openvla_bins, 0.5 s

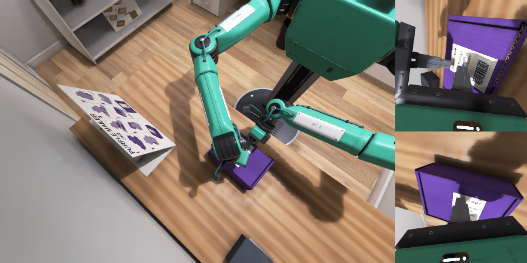R 151 117 706, 31 35 88, -87 -26 41, 0. L 186 74 723, -48 74 48, 49 -22 84, 0. Base. Camera 1628, -1 -35 -94

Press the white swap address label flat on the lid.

134 138 136 128 128 128 0 135 135 135 128 128 128 0 128 128 128
